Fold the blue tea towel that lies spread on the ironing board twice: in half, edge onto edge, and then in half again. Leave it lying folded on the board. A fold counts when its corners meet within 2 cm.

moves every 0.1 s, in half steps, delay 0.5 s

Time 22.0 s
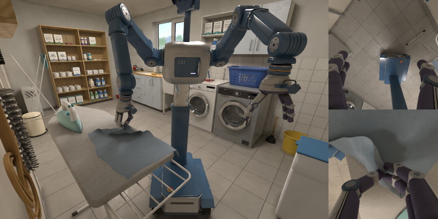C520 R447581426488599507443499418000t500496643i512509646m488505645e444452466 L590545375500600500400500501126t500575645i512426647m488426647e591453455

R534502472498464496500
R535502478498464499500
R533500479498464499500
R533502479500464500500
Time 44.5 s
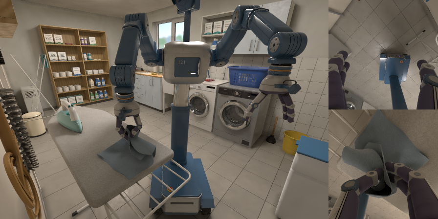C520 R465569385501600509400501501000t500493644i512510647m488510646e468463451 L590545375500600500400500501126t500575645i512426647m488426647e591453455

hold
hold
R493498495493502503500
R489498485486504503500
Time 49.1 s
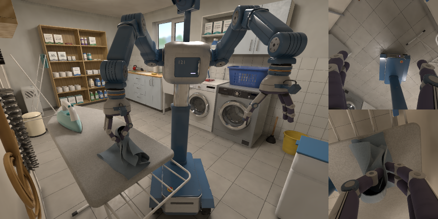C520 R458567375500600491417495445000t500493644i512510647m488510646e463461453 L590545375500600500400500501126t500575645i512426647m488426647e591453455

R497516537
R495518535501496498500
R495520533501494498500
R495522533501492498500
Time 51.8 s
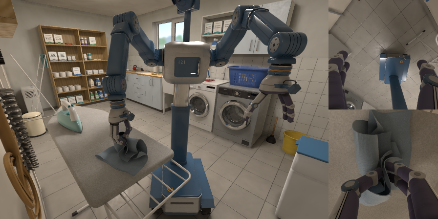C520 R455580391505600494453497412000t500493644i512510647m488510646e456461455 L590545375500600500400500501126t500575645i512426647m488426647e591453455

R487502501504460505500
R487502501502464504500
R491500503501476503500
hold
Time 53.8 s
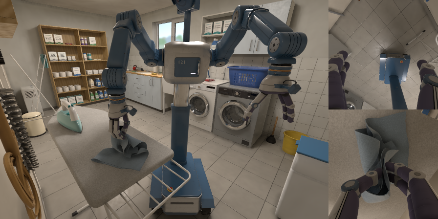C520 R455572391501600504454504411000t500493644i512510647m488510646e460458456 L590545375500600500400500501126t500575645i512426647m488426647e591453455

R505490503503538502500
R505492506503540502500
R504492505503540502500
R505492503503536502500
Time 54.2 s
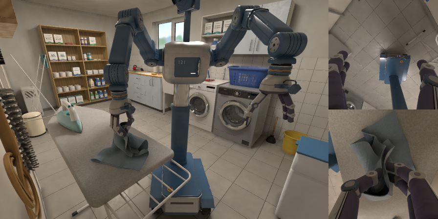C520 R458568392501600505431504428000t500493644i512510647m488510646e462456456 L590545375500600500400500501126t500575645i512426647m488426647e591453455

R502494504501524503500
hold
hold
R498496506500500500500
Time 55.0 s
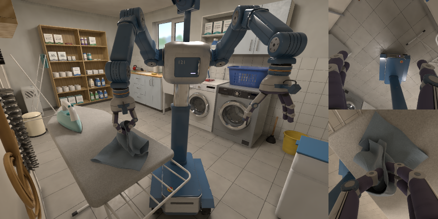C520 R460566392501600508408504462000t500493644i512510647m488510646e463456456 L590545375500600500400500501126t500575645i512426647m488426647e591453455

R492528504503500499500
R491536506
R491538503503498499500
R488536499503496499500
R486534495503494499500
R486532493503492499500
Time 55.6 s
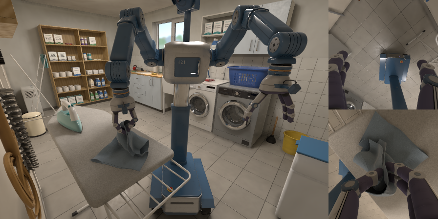C520 R459568392501600508408504462000t500493644i512510647m488510646e463458455 L590545375500600500400500501126t500575645i512426647m488426647e591453455

R486532493504490498500
R485530490504488498500
R486530488504488498500
R490532493504488498500
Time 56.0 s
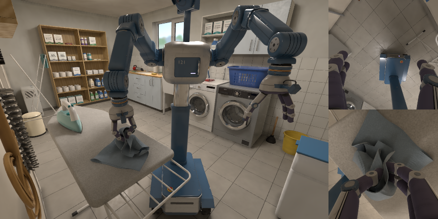C520 R458576391502599511409506460000t500493644i512510647m488510646e462465451 L590545375500600500400500501126t500575645i512426647m488426647e591453455

R491530499507488497500
R493518503504492498500
R498508513
R501504520
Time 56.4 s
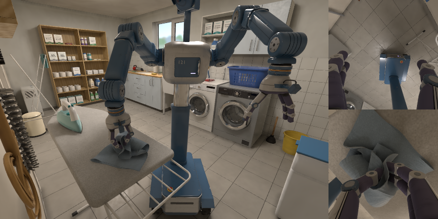C520 R455583388503599515412509453000t500493644i512510647m488510646e462475447 L590545375500600500400500501126t500575645i512426647m488426647e591453455

hold
hold
hold
R503506521504500501500
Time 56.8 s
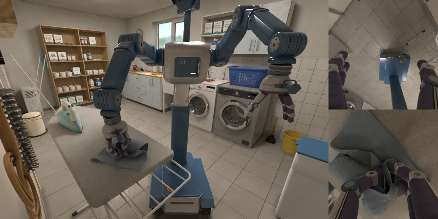C520 R453587384503598517416512447000t500493644i512510647m488510646e462482446 L590545375500600500400500501126t500575645i512426647m488426647e591453455

hold
hold
hold
R499508519501494498500
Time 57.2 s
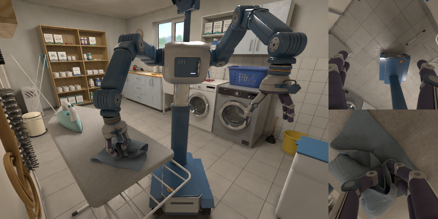C520 R453587384503599516416512447000t500493644i512510647m488510646e462482446 L590545375500600500400500501126t500575645i512426647m488426647e591453455

R498512513498488499500
R497514512498484499500
R498514511501484498500
R498514511499484497500
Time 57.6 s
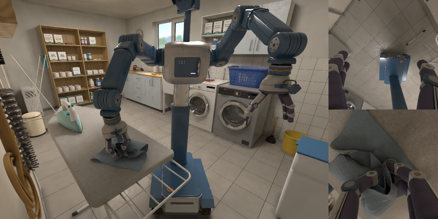C520 R453587384503599517416511447000t500493644i512510647m488510646e462483446 L590545375500600500400500501126t500575645i512426647m488426647e591453455

R500514514499486497500
R500514522501490498500
hold
hold
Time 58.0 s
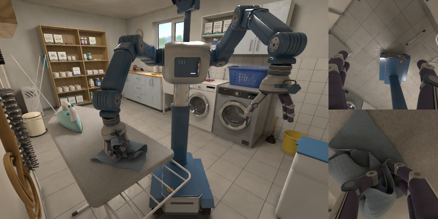C520 R452588381502599514422510438000t500493644i512510647m488510646e462485445 L590545375500600500400500501126t500575645i512426647m488426647e591453455

hold
R502482528503492499500
R502450528498484499500
R503430531496478499500
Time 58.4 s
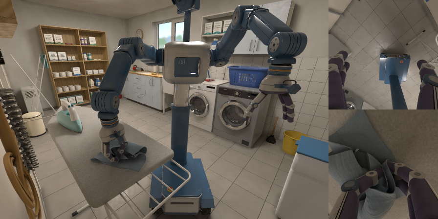C520 R452589379502599511427509432000t500493644i512511647m488510646e462486445 L590545375500600500400500501126t500575645i512426647m488426647e591453455

R504432537496478499500
R507438543496474499500
R509444550497470501500
R510450553497468501500
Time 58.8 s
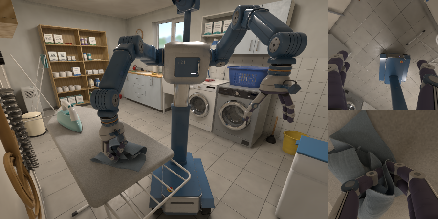C520 R451584379502600509431508428000t500493644i512510647m488510646e461480446 L590546375500600500400500501126t500575645i512426647m488426647e591453455

R509450550496466499500
R511464558496464499500
R513478567497464501500
R515488573497462501500
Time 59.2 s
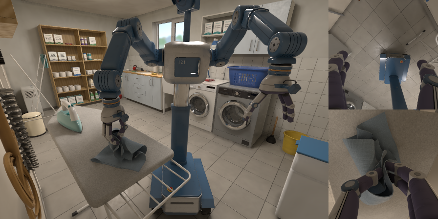C520 R453571386501600505446505416000t500493644i512510647m488510646e460463453 L590545375500600500400500501126t500575645i512426647m488426647e591453455

R516494572497462501500
R515504571499466502500
R514516568500468500500
R514524568500468500500
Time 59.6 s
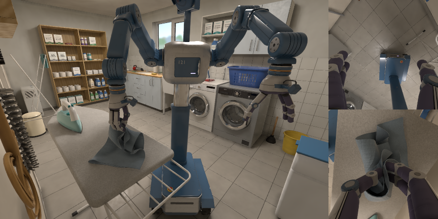C520 R456564397500600502469502405000t500493644i512510647m488510646e458450462 L590545375500600500400500501126t500575645i512426647m488426647e591453455

R512524564502472501500
R505514542502484501500
R499504519502494501500
hold
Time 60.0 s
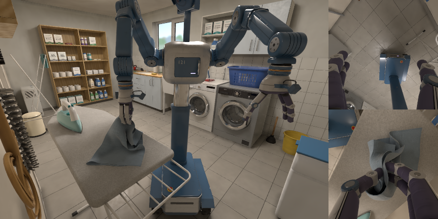C520 R460565410500600500494500400000t500493644i512510647m488510646e456443468 L590545375500600500400500501126t500575645i512426647m488426647e591453455

hold
hold
R495498507
hold
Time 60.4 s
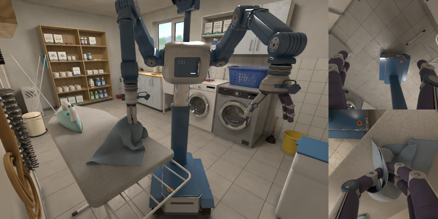C520 R462568418500600500508500400000t500493644i512510647m488510646e456442469 L590545375500600500400500501126t500575645i512426647m488426647e591453455

hold
hold
hold
hold
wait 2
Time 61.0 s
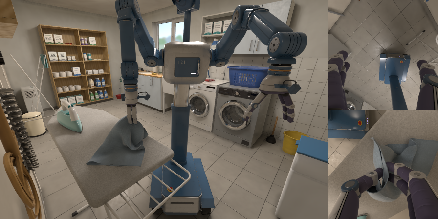C520 R462568418500600501508501400000t500493644i512510647m488510646e456442469 L590545375500600500400500501126t500575645i512426647m488426647e591453455

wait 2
R488500528
R482502551500502500500
R480504564500504500500
R479506566502506501500
R479506566
R479508563502504501500
R476514561
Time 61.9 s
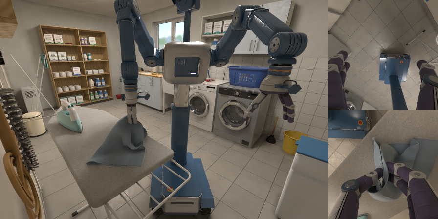C520 R461569422500600500508500400000t500493644i512510647m488510646e452442472 L590546375500600500400500501126t500575645i512426647m488426647e591453455

R469522559502504501500
R468526558
R468526558503504502500
R468526558
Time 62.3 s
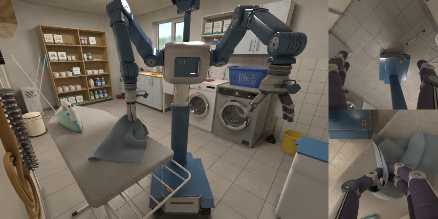C520 R459570433501600501505501400000t500493644i512510647m488510646e440443478 L590545375500600500400500501126t500575645i512426647m488426647e591453455

R469522556503504502500
R478512543502502501500
hold
R492498519
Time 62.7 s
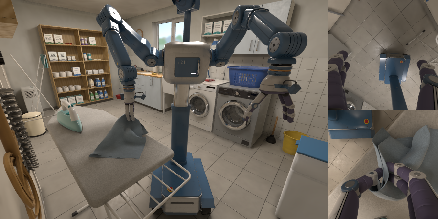C520 R454575442501600501503501400000t500493644i512510647m488510646e423452486 L590545375500600500400500501126t500575645i512426647m488426647e591453455

hold
hold
hold
hold
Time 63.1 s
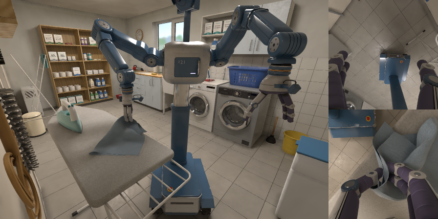C520 R450579448500600501501501400000t500493644i512510647m488510646e411464495 L590545375500600500400500501126t500575645i512426647m488426647e591453455

R483508529502494504500
R476518539503488509500
R472524544505484511500
R471522543505482511500
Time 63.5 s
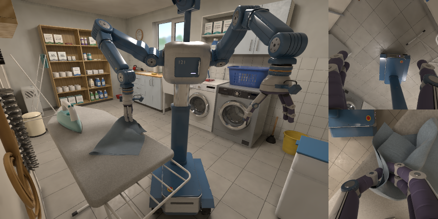C520 R451579447500600501501501400000t500493644i512510647m488510646e412463494 L590546375500600500400500501126t500575645i512426647m488426647e591453455

R468522543508482510500
R465520541509484511500
R460516538510486510500
R457516534513486509500
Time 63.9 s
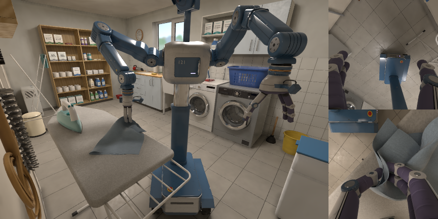C520 R448582451495600502508502400000t500493644i512510647m488510646e409467495 L590545375500600500400500501126t500575645i512426647m488426647e591453455

R457514531514486507500
R456512528514486507500
R470506526
hold
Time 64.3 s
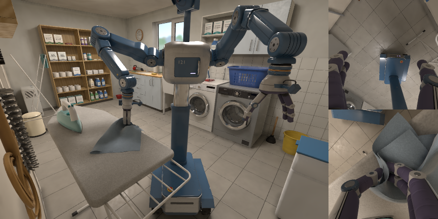C520 R443587456487599506520508402000t500493644i512510647m488510646e407473496 L590545375500600500400500501126t500575645i512426647m488426647e591453455

R489496517502500501500
R489494517
hold
hold
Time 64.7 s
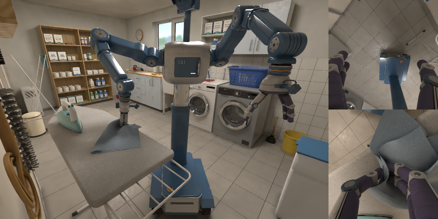C520 R437591459483598512527517405000t500493644i512510647m488510646e406475495 L590545375500600500400500501126t500575645i512426647m488426647e591453455

hold
hold
hold
Rt500487501i500505500m500504500
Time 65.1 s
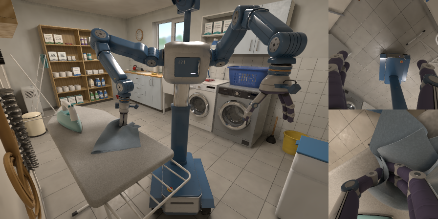C520 R437591459482598512528517405000t500493644i512510647m488510646e407475495 L590545375500600500400500501126t500575645i512426647m488426647e591453455

Rt500485502
Rt500478505i500504500
Rt500478503
Rt500478502
Rt500477500
Rt500477499
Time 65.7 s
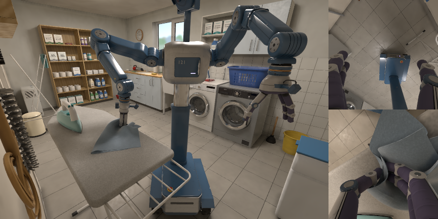C520 R436591459482598512527517405010t500485645i512512646m488512646e407475495 L590545375500600500400500501126t500575645i512426647m488426647e591453455

Rt500480498
Rt500484498
Rt500488498
Rt500491499
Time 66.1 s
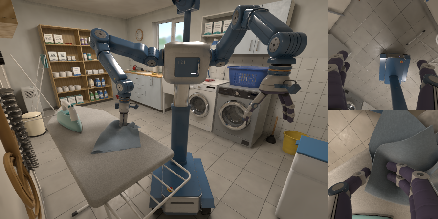C520 R436591459482598512527517405038t500459649i512514647m488514646e407474495 L590545375500600500400500501126t500575645i512426647m488426647e591453455

Rt500492499
R492490516t500493499
R492466516504500501500t500495499
R494442513506502502500
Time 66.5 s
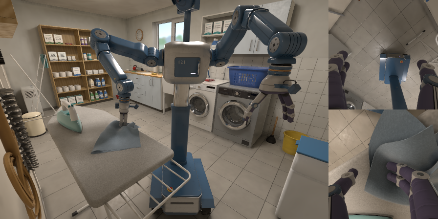C520 R436591459482598512527517405060t500438647i512514647m488514646e407474495 L590545375500600500400500501126t500575645i512426647m488426647e591453455

R501430506505504496500
R508432498503506488500
R512442496503506485500
R509452497502506487500
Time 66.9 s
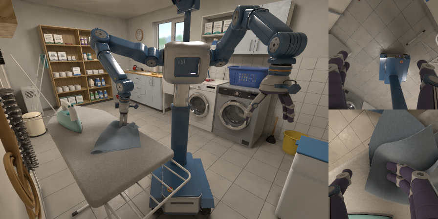C520 R437589459482597513527518406068t500429645i512514647m488514646e406474496 L590545375500600500400500501126t500575645i512426647m488426647e591453455

R501470506
R495486514
hold
hold
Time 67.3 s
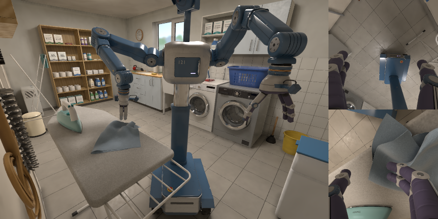C520 R440576455488598515525518405069t500428645i512514647m488514646e406470502 L590545375500600500400500501126t500575645i512426647m488426647e591453455

hold
hold
hold
R489496519
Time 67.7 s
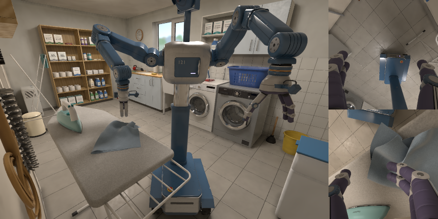C520 R442573454491598515525517405069t500428645i512514647m488514646e407468502 L590545375500600500400500501126t500575645i512426647m488426647e591453455

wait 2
R466510528511502502500
R442524535518506505500
R429532541523506506500
R431532540520506506500
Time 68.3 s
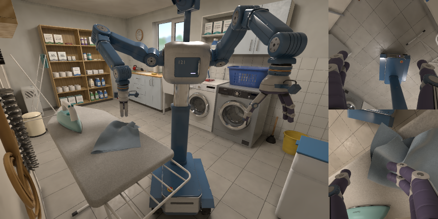C520 R441573454491598515525517405069t500428645i512514647m488514646e406468502 L590545375500600500400500501126t500575645i512426647m488426647e591453455

R444538537514504505500
R457544531508502503500
R473542525502500501500
R485534521497500498500
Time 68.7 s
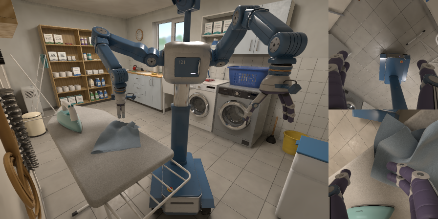C520 R434578457489596525522527406069t500428645i512514647m488514646e405473502 L590545375500600500400500501126t500575645i512426647m488426647e591453455

R492526519495500497500
R492518519495500497500
R492508519497500498500
hold
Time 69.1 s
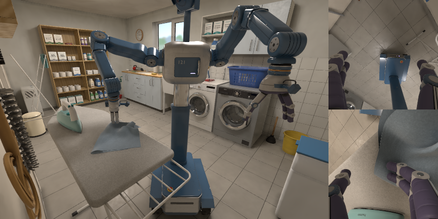C520 R426588460488594531519533408069t500428645i512514647m488514646e405477498 L590545375500600500400500501126t500575645i512426647m488426647e591453455

hold
hold
hold
R481496514
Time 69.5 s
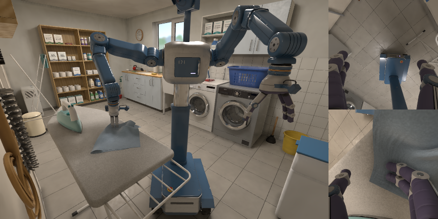C520 R426593460489596527520529406067t500428645i512512645m488512645e404479499 L590545375500600500400500501126t500575645i512426647m488426647e591453455

R468496507501500498500m500504502
R458496501499500497500
R458496498
R456496497499500497500
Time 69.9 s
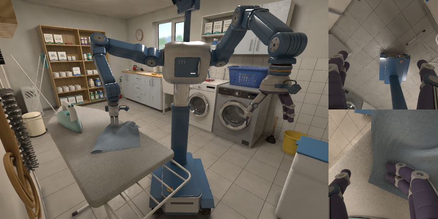C520 R426593459490596527520528406066t500428645i512511645m488511645e404480499 L590546375500600500400500501126t500575645i512426647m488426647e591453455

R459496496499500497500
R459496496499502497500
R461496497499502497500
R459496496499502497500
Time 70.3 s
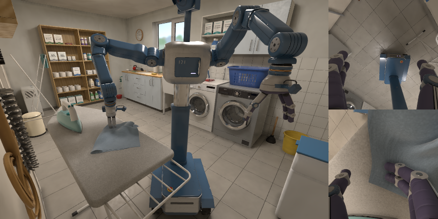C520 R420593457491596526521528406065t500428645i512510644m488510645e403481500 L590545376500600500400500501126t500575645i512426647m488426647e591453455

R461496497499500497500
R472496502499500497500
hold
hold
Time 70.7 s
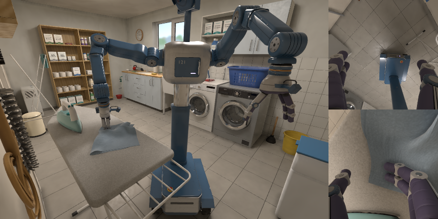C520 R414593453493596526521526406064t500428645i512509644m488510645e403480499 L590545375500600500400500501126t500575645i512426647m488426647e591453455

hold
hold
R505466525504500501500
R521438533509500501500
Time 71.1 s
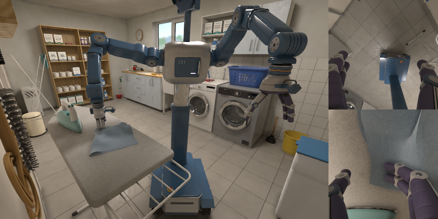C520 R410593450495597525521525406064t500428645i512509644m488509644e404480498 L590545375500600500400500501126t500575645i512426647m488426647e591453455

R544436545512500503500
R564450558514500505500
R574470565509498508500
R577484565500496510500
R573502564497496505500
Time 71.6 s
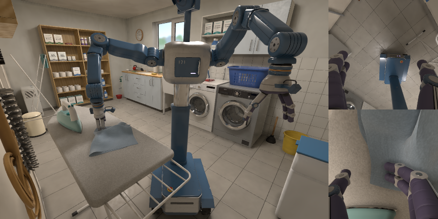C520 R411590450494596526522526406068t500428645i512513646m488513646e402481502 L590546375500600500400500501126t500575645i512426647m488426647e591453455

R562516562497498501500
R539528549497500493500
R521536536497500491500
R505534525495500489500
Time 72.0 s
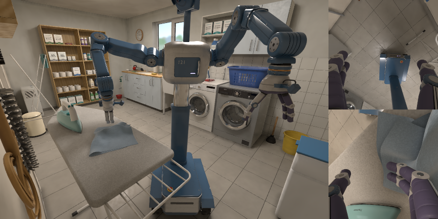C520 R425583458488595530521532408069t500428645i512514646m488514647e404477501 L590545375500600500400500501126t500575645i512426647m488426647e591453455

R494526520
R490512518498500496500
hold
hold
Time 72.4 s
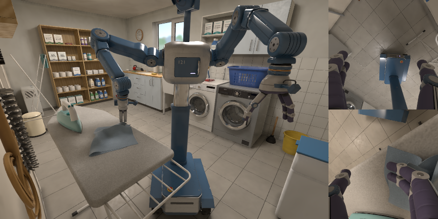C520 R438588465488596527523529407069t500428645i512514646m488514647e406475496 L590545375500600500400500501126t500575645i512426647m488426647e591453455

R490496518
hold
hold
R484494530504500508500
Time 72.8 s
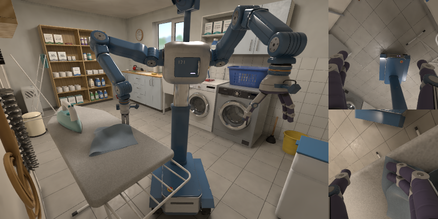C520 R439593466491597524524525406068t500428645i512512645m488513646e405478496 L590545375500600500400500501126t500575645i512426647m488426647e591453455

R476494542507500514500
R470494547513500516500
R469494549514500515500
R470494547514500515500
